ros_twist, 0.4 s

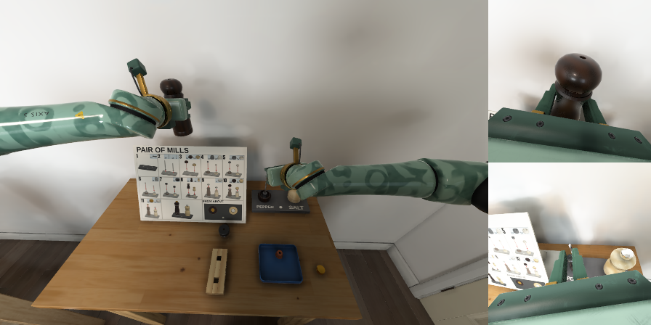R 561 -97 225, 79 21 -58, 26 -97 1, 11. L 622 196 423, 96 0 -27, 0 -100 0, 45. Base. Camera 152 1 602, 76 1 -65, 1 -100 0

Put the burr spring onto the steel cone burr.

right_twist: {linear: {x: 0.064, y: 0.018, z: -0.013}, angular: {x: 0.00, y: 0.00, z: 0.00}}
right_gripper: {position: 0.009}
left_twist: {linear: {x: 0.000, y: 0.000, z: 0.000}, angular: {x: 0.00, y: 0.00, z: 0.00}}
left_gripper: {position: 0.030}
cmd_vel: {linear: {x: 0.000, y: 0.000}, angular: {z: 0.000}}
